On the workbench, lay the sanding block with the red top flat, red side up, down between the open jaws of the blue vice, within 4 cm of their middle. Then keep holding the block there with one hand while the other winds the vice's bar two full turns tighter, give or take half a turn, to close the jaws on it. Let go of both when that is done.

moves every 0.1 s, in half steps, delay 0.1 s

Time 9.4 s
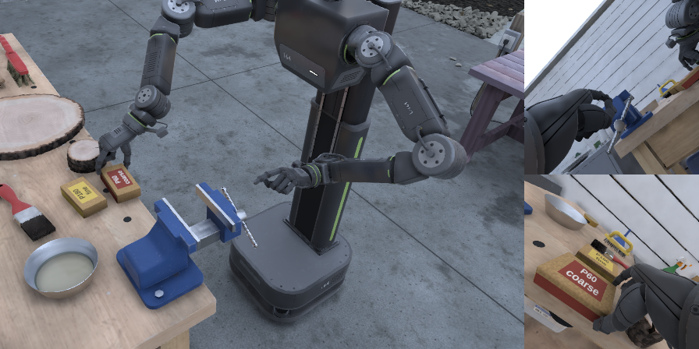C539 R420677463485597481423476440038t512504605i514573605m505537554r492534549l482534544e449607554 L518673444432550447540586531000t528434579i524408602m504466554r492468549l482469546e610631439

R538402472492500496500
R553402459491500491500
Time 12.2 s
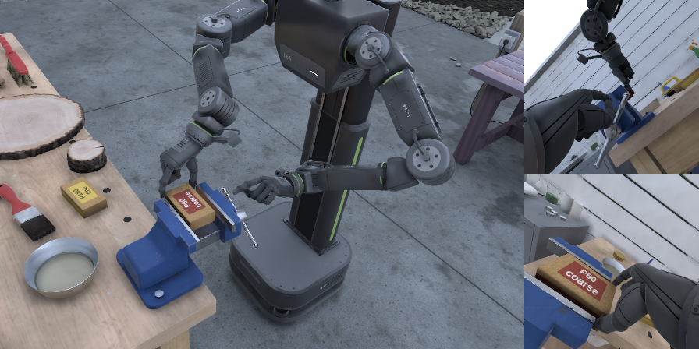C539 R468657422494597476423480439039t513504605i514573605m505538553r492535547l482535543e479611522 L505674433432550447540586531000t528434579i524408602m504466554r492468549l482469546e606636440

R498502500
L498498502
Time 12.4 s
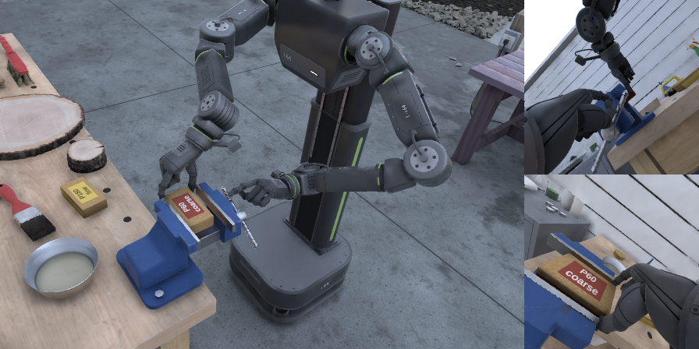C539 R468658421493597477423480439039t513504605i514573605m505538553r492535547l482535543e480612522 L503674431431550447540586531000t528434579i524408602m504466554r492468549l482469546e605636439

hold
hold
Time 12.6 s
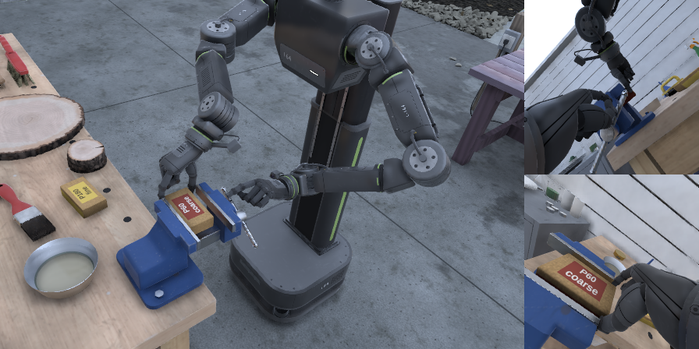C539 R467658421493597477423480439039t513504605i514573605m505538553r492535547l482535543e481612522 L503674431431550447540586531000t528434579i524408602m504466554r492468549l482469546e605636439

Rt504535493r499501500 L493512514
L485528523
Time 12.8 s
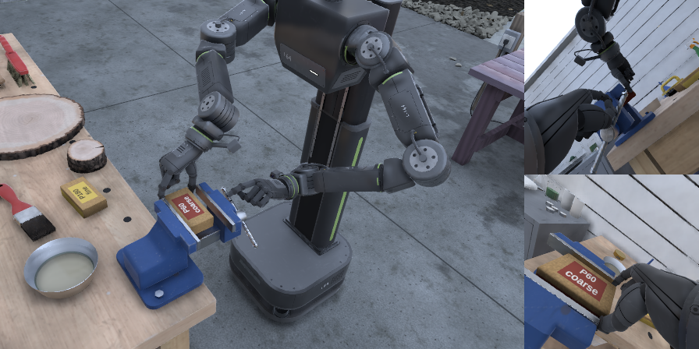C539 R467658421493597477423480439039t513504605i514573605m505538553r492535547l482535543e481612522 L503674431431550447540586531000t528434579i524408602m504466554r492468549l482469546e605637440

L480552529
L480572527
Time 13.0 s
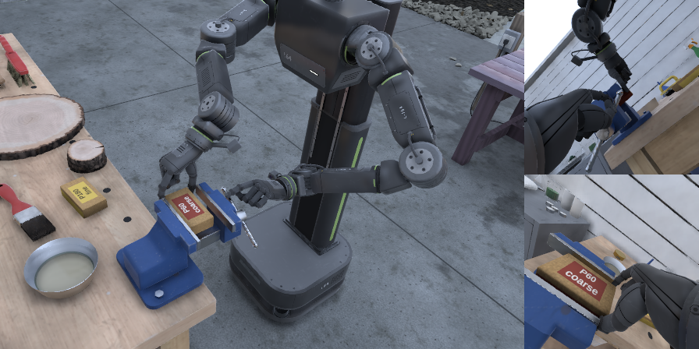C539 R467658421493597477423480439039t513504605i514573605m505538553r491536547l482535543e481612522 L501678434431550447540587531000t528434579i524407602m504466554r492468549l482469546e603640441

L491592511
L506606494i502505502
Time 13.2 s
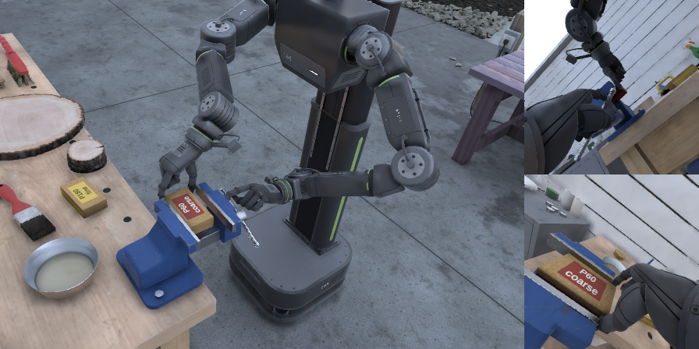C539 R468658421493597477423480439039t513504605i514573605m505538553r491536547l482535543e481612522 L500684435431549447539587531000t528434579i523399598m504466554r492468549l482469546e600645443

L526602464i501510504
L546584439i499512505
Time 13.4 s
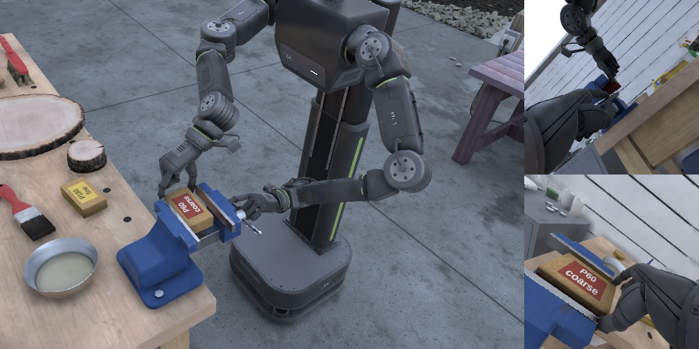C539 R467658422493597477423480439039t514504605i514573605m505538553r491536547l482535543e481612522 L501693433431549447539587530000t528434579i527399597m504466554r492468549l482469546e598648445

L563552418i497512506
L570516408i496513506
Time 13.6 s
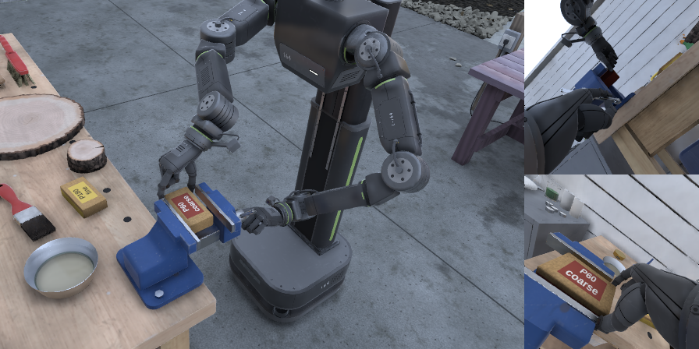C539 R467658422493597477423480439039t514504605i514573605m505538553r491536547l482535543e481612522 L505699428431550447540587530000t528434579i530403599m504466554r492468549l482469546e600648445

L568474410
L559440419i494509503
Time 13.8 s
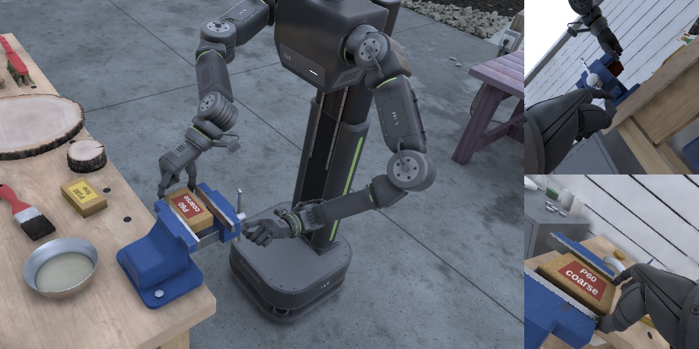C539 R467658421493597477423480439039t514504605i514573605m505538553r491536547l482535543e481612522 L511699420431550447540587530000t528434579i530410603m504466554r492468549l482469546e604644443

L540408442i494505502
L520388467i494501500
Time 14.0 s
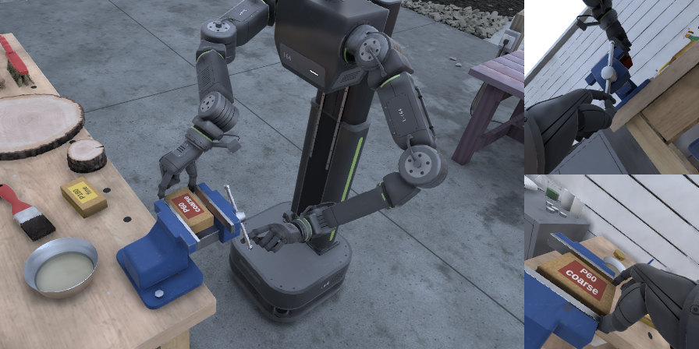C539 R468658421493597477423480439039t514504605i514573605m505538553r491536547l482535543e481612522 L516692415431550447541586530000t528434579i528418605m504466554r492468549l482469546e608638442

L494384502i494497500
L472390530i495493498
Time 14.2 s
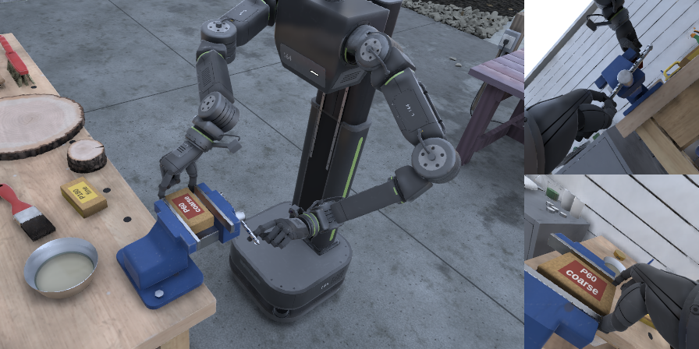C539 R468658421493597477423480439039t514504605i514573605m505538553r491536547l482535543e481612522 L517683414432551447541586530000t528434579i524424606m504466554r492468549l482469546e612632440

R500498504 L450412559i496489498
L435438578i498485497
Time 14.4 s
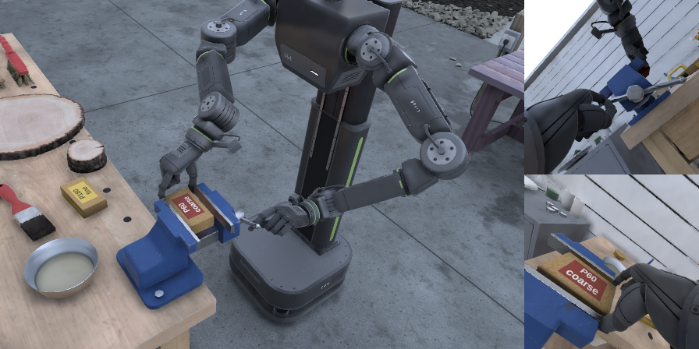C539 R468658421493597477423480439039t514504605i513573605m505538553r491536547l482535543e480612522 L514675417432551447540586531000t528434579i519426606m504466554r492468549l482469546e613630440

L426480590i499483496
R500498504500500500500 L424516590i503483495e437568508
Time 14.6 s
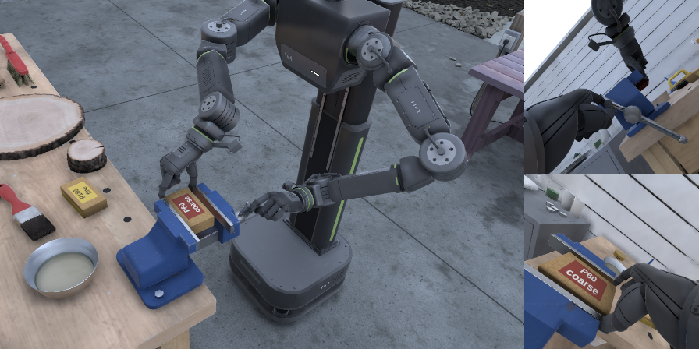C539 R468658421493597477423480439039t513504605i513573605m505538553r491536547l482535543e480612522 L508672424432550447539587531000t528434579i515418605m504466554r492468549l482469546e610633440

L435556578i506486495e433576516
R500498504 L452584561i509491497e437574522
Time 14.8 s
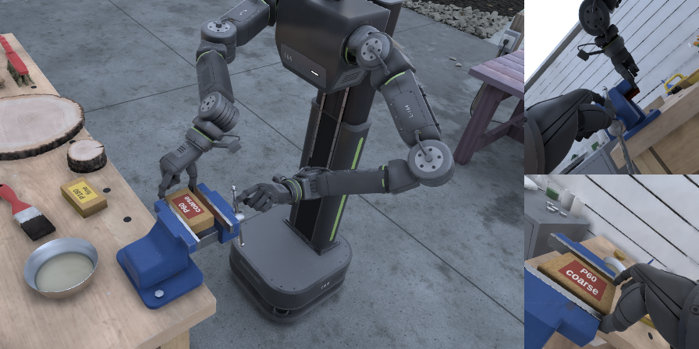C539 R468658421493597477423480439039t514504605i513573605m505538553r491536547l482535543e481612522 L502676430432550447539587531000t528434579i514406600m504466554r492468549l482469546e605639441

L478604533i510496499e452564527
L500610504i510498499e468550526
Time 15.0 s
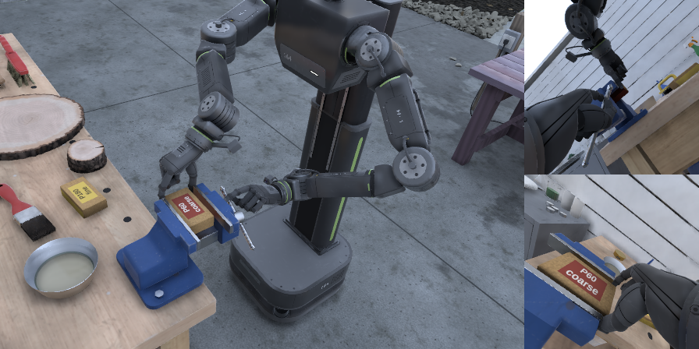C539 R468658421493597477423480439039t514504605i514573605m505538553r491536547l482535543e481612522 L499684434431549447538587531000t528434579i518397596m504466554r492468549l482469546e600645443

R500498504 L524604469i508505503e487530519
L544586443e502512508
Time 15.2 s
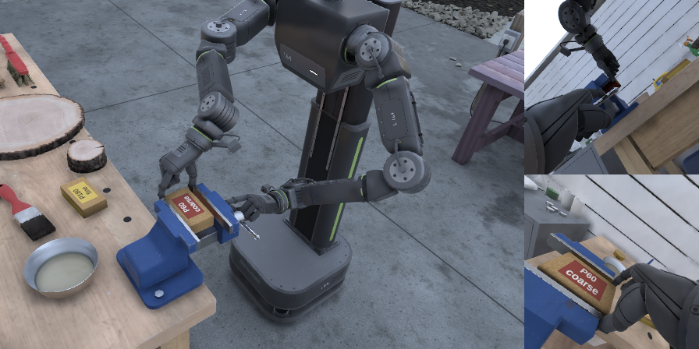C539 R467658421493597477423480439039t514504605i514573605m505538553r491536547l482535543e481612522 L500693432431549447539587531000t528434579i525392593m504466554r492468549l482469546e598649445

L561554422i502514508e520488495
L570520410i498516509e533468486
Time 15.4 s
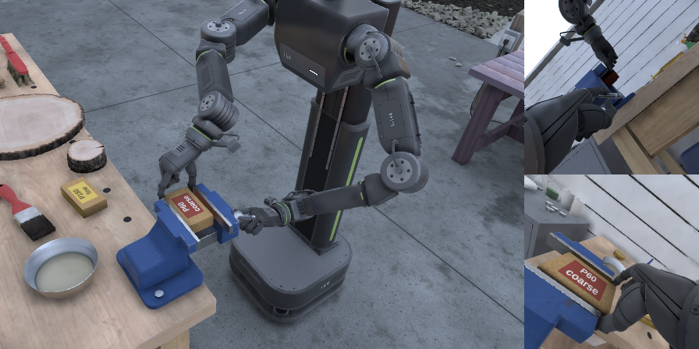C539 R467658422493597477423480439039t514504605i514573605m505538553r491536547l482535543e481612522 L504699427431549447540587530000t528434579i533394594m504466554r492468549l482469546e599648445

R502498502 L568476408i494516509
R502498500 L563442416i491512507
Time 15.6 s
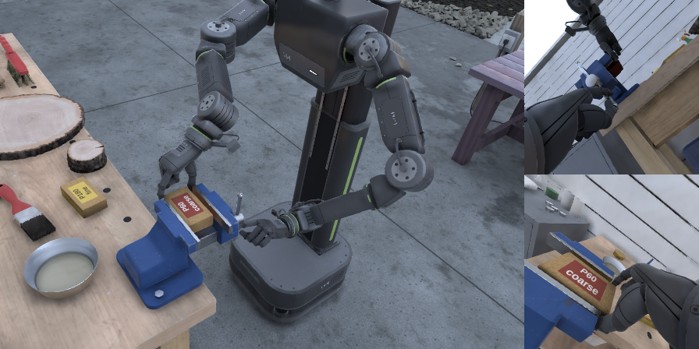C539 R467658422493597477423480439039t514504605i514573605m505538553r491536547l482535543e481612522 L510699420431550447540587529000t528434579i535403599m504466554r492468549l482469546e603645443

L544410439i489508505
R502498502 L522390463i489505503
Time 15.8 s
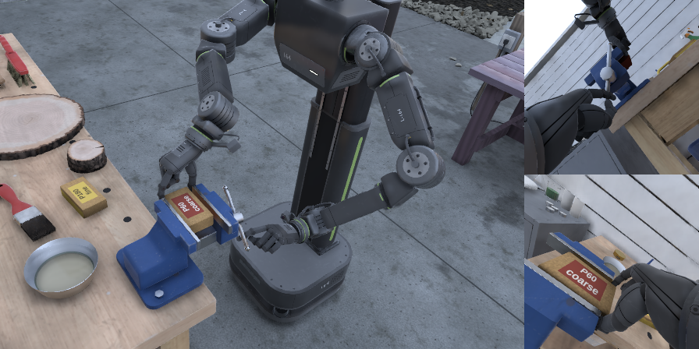C539 R468658421493597477423480439039t514504605i514573605m505538553r491536547l482535543e481612521 L514693414431550447541586530000t528434579i531414604m504466554r492468549l482469546e608639442

R500498504 L494384500i491502501
L472388528i494497499
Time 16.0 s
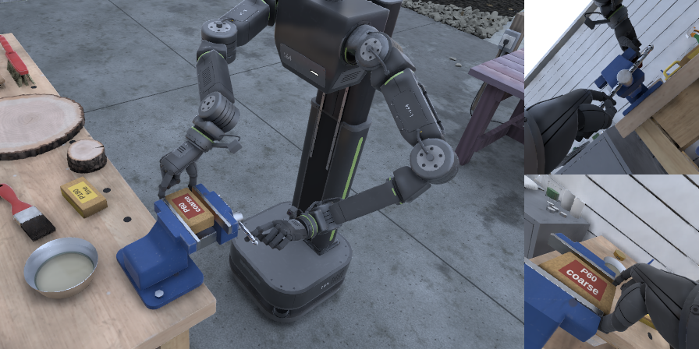C539 R468658421493597477423480439039t514504605i513573605m505538553r491536547l482535543e481612521 L515683412432551447541586530000t528434579i525421606m504466554r492468549l482469546e612633440

L450412557i496492498
L437438578i499488497e472512494
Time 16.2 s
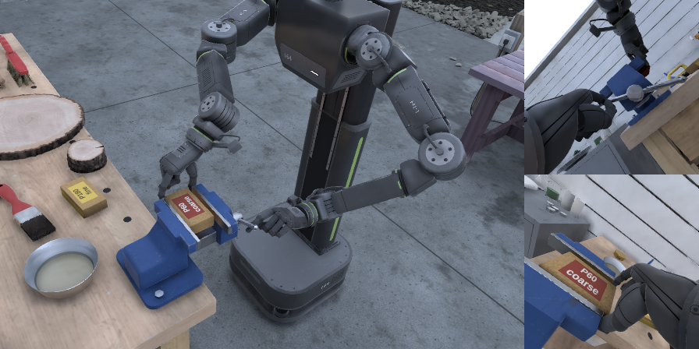C539 R468658421493597477423480439039t513504605i513573605m505538553r491536547l482535543e481612522 L513675416432550447540586531000t528434579i519425606m504466554r492468549l482469546e613630440

L426478590500500502500i500484496e450542499
R500498504 L424514592i504485496
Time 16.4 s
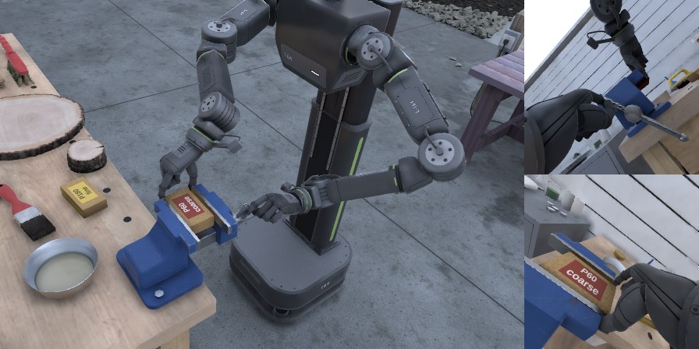C539 R468658421493597477423480439039t513504605i513573605m505538553r491536547l482535543e480612522 L507672422432550447539587531000t528434579i516419605m504466554r492468549l482469546e609633439

L435554580i506488496
L450580565i509493498
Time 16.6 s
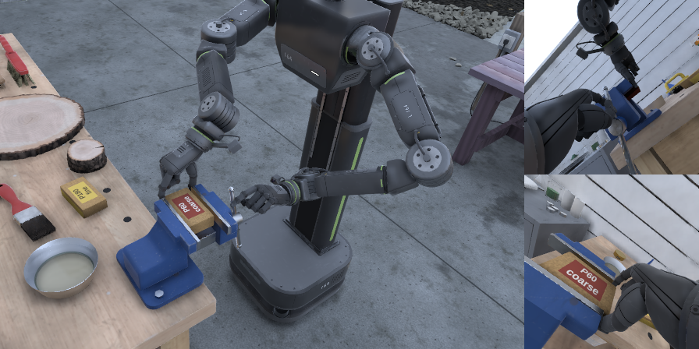C539 R468658421493597477423480439039t513504605i513573605m505538553r491536547l482535543e481612522 L501676429432550447538587531000t528434579i515407601m504466554r492468549l482469546e603639440

L471590540i509496499
R500498504 L489586517i509498500
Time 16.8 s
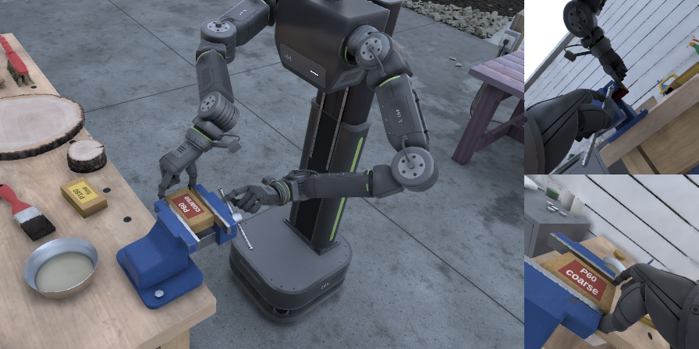C539 R468658421493597477423480439039t514504605i514573605m505538553r491536547l482535543e481612522 L497683433431549447538587531000t528434579i519399598m504466554r492468549l482469546e599645443

L502570502i507504502
L508550495i505506503
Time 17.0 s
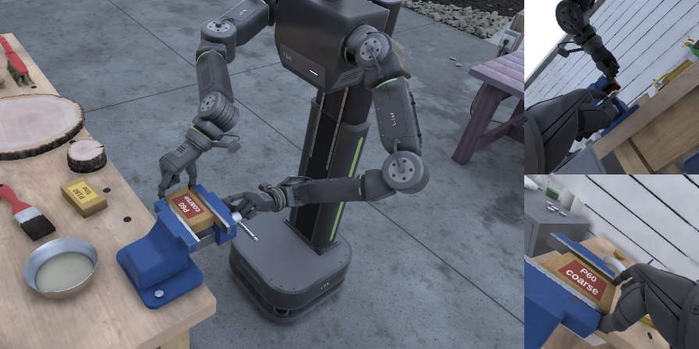C539 R467658421493597477423480439039t514504605i514573605m505538553r491536547l482535543e481612522 L497690433431549447538587531000t528434579i525397597m504466554r492468549l482469546e597649445

L508528495i503509504
R500498504 Li501509504
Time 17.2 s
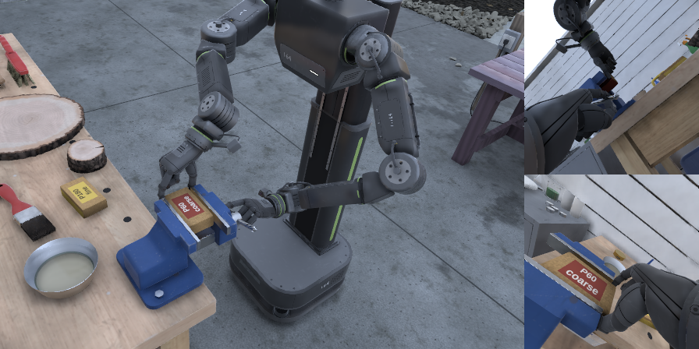C539 R467658421493597477423480439039t514504605i514573605m505538553r491536547l482535543e481612522 L498693433431549447539587531000t528434579i528397597m504466554r492468549l482469546e597650445

L502506500i499511505
Li498513506
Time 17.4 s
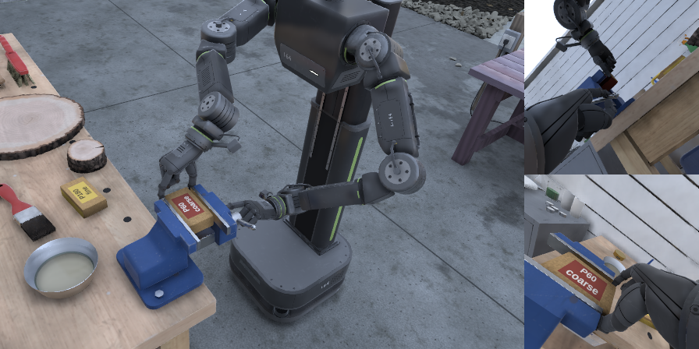C539 R467658421493597477423480439039t514504605i514573605m505538553r491536547l482535543e481612522 L498693432431549447539587531000t528434579i529397596m504466554r492468549l482469546e597650445

Li498514507
Li497516507
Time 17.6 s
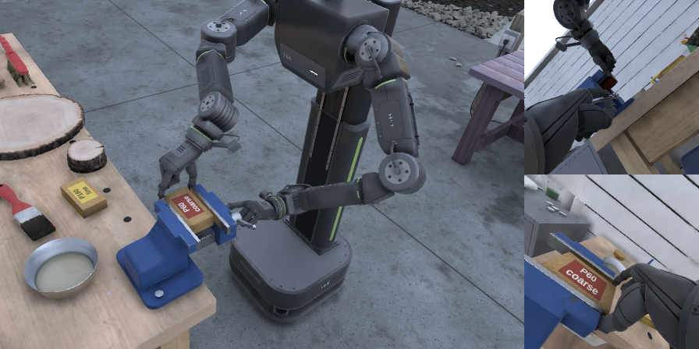C539 R467658421493597477423480439039t514504605i514573605m505538553r491536547l482535543e481612522 L498693432431549447539587531000t528434579i529398597m504466554r492468549l482469546e597650445

Rt501518499i500483499 L502498504
Rt499500500i500499500 L502490508i496517508e498492494
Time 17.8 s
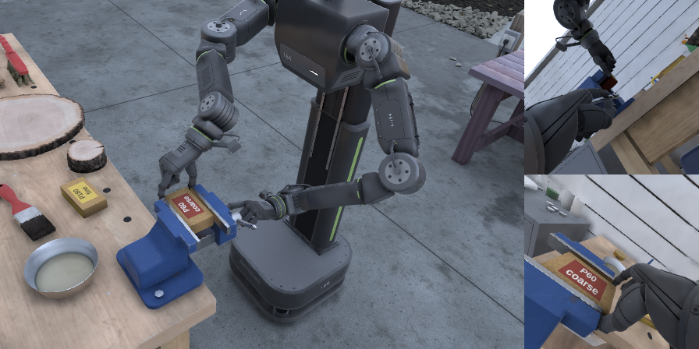C539 R467658421493597477423480439039t514504605i514574605m505538553r491536547l482535543e481612522 L498693432431549447539587531000t528434579i528399597m504466554r492468549l482469546e597650445

Rt500499500i500501500 L507484514i496518508
Rt500499500i500502500 L518480525i496518507
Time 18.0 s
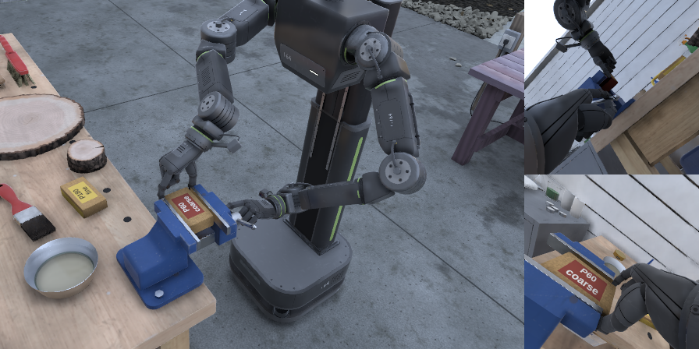C539 R467658421493597477423480439042t514502604i514575605m505538553r491536547l482535543e481612522 L498692433431550447539587531000t528434579i527403600m504466554r492468549l482469546e597649445

R502498504t500499500i500502500 L534484536i496518505
Rt500499500i500502500 L551488545i496515504e545500513
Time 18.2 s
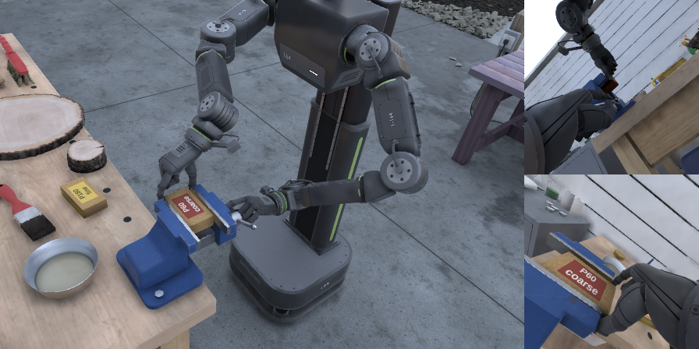C539 R467658421493597477423480439044t514501604i514576605m505538553r491536547l482535543e481612522 L500690436432550447539587531000t528434579i526410603m504466554r492468549l482469546e599648444

R497494510t500493500i500507500m500499503r500499503l500500502 L561494550i496511502e557508522
R489484523t500490499i500511499m500500505l500499503 L565496550i500494499e564510530
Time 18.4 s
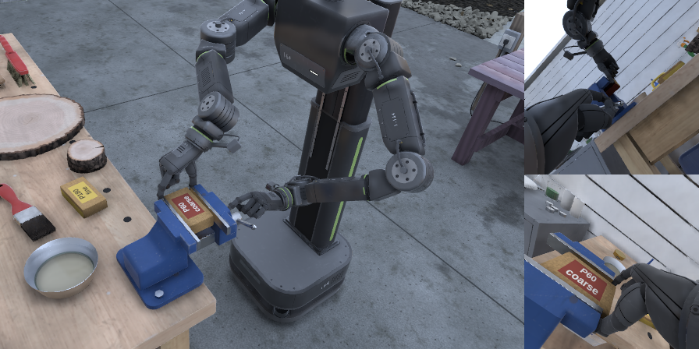C539 R467658421493597477423480439046t514499605i514578605m505538553r491536547l482535543e480612522 L505690440432550447540586531000t528434579i523420605m504466554r492468549l482469546e604648446

R479464543t499492499i499509499m500500505r500498506l501498505 L559496548i501491498e558508530
R474440563m500500505r500500504 L551496543i501490498e550504527
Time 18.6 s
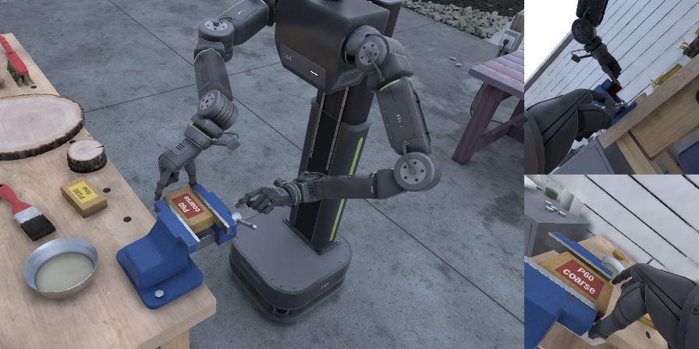C539 R466656424493597477423480439057t514492604i513586605m505537557r491535550l482534546e476611524 L510690444432550447540586531000t528434579i523415604m504466554r492468549l482469546e609649449

R475422575m500500504l500500503 L542496535i501493498e541504523
R479410577m500499504r500500502l500500501 L530498526e529504518
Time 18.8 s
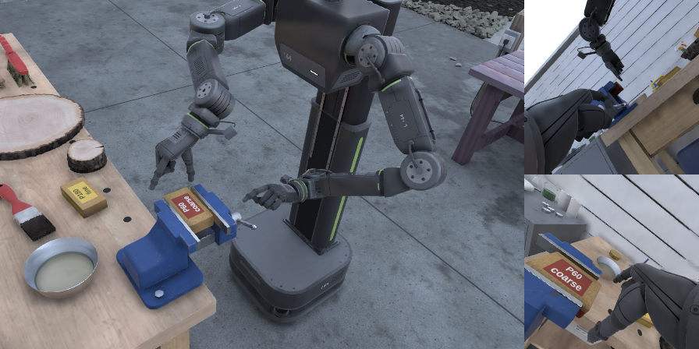C539 R463650430493597477423480439058t513491604i513587604m505537560r491535553l482533548e469607529 L514689447432550447540586531000t528434579i524410603m504466554r492468549l482469546e613649451

R486416567l500500501e447440553 L521498517e519502511
R491432552e463442544
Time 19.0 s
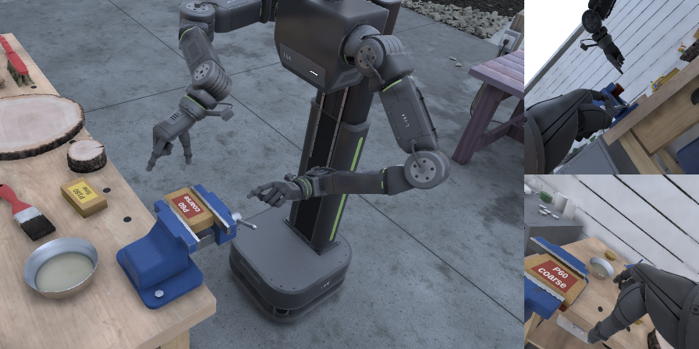C539 R462642436493597477423479439058t513491604i513587604m505536562r491534554l482533549e463602534 L516689449432550447540587531000t528434579i524408602m504466554r492468549l482469546e615649452

R494456536r500500501l501500501
R497476520r500500501
